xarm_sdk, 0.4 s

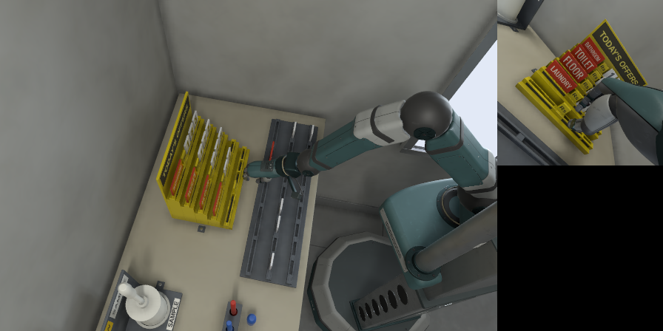R 326 527 106, 19 16 -97, 34 91 22, 10, tips 15 29 125, 15 64 126, 6 43 73. Base. Camera -200 691 1245, 45 -13 -88, -22 -98 3
arm.set_servo_cartesian([325.6, 527.0, 105.6, 167.3, 6.8, 158.1])
arm.set_gripper_position(89)
arm.move_thumb(14.7, 28.7, 124.8)
arm.move_index(15.4, 64.2, 125.8)
arm.move_middle(6.3, 43.4, 73.0)
base.move(0.0, 0.0, 0.0)

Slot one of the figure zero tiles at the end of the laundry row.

arm.set_servo_cartesian([232.1, 488.4, 89.4, 171.9, 6.9, 166.5])
arm.set_gripper_position(90)
arm.move_thumb(14.7, 28.9, 124.8)
arm.move_index(14.6, 64.6, 125.0)
arm.move_middle(6.1, 43.4, 74.5)
